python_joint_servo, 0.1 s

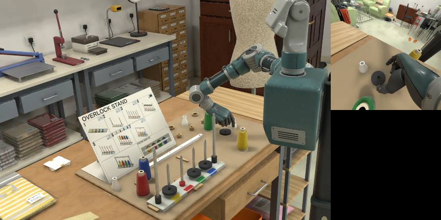R joints 88 52 -123 75 94 -99 -148, 435 -438 73, -1 -41 -91, -100 4 -1, 49, tips 15 3 124, 15 91 126, 6 44 74, -10 40 66, -22 39 60. Torso joints 762. Base. Camera -174 1250 941, 44 -80 -40, -88 -46 -6
arm.servo_j([1.529, 0.905, -2.140, 1.308, 1.648, -1.731, -2.576])
arm.gripper.move(0.049)
arm.move_thumb(0.015, 0.003, 0.124)
arm.move_index(0.015, 0.091, 0.126)
arm.move_middle(0.006, 0.044, 0.074)
arm.move_ring(-0.010, 0.040, 0.066)
arm.move_little(-0.022, 0.039, 0.060)
torso.move(0.762)
base.move(0.000, 0.000, 0.000)

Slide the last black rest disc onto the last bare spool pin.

arm.servo_j([1.525, 0.915, -2.145, 1.293, 1.616, -1.720, -2.628])
arm.move_middle(0.006, 0.044, 0.073)
arm.move_ring(-0.010, 0.040, 0.065)
arm.move_little(-0.021, 0.039, 0.060)
